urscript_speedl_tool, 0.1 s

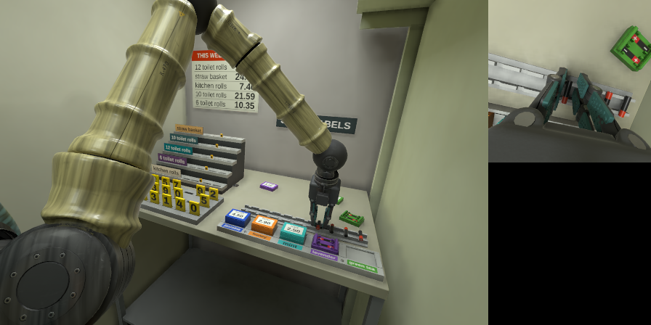R 258 374 623, 11 97 23, 91 0 -40, 22. Camera 1249, 1 30 95, 100 -4 0

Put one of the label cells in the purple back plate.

speedl(in_tool([0.000, 0.000, 0.000, 0.00, 0.00, 0.00]), a=5)
rq_move(252)
